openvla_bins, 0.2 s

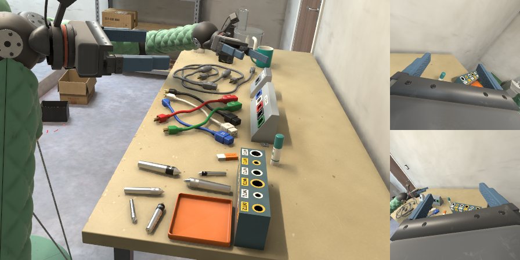R -75 -133 624, 90 -6 43, 39 52 -76, 110. L 168 -212 1112, 64 46 -62, -70 3 -71, 110. Camera 593, 7 -88 -46

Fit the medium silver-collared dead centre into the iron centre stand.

128 128 128 128 128 128 236 128 128 128 128 128 128 255
